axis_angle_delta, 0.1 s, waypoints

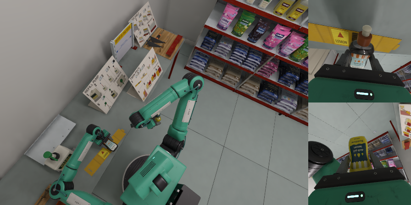R 253 -304 1204, -28 -60 -75, 91 -41 -1, 63. L 461 -15 915, -42 -2 -91, 2 -100 1, 63. Base. Camera 145 34 2143, 18 -41 -90, -80 -59 10

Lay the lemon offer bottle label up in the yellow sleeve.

right position: 0.0 0.0 0.1; rotation: -1.00 0.02 0.02 0.2; gripper: 6.0
left position: 0.1 0.0 -1.0; rotation: -0.81 0.27 -0.52 0.2; gripper: 6.0
base: 0.0 0.1 0.0
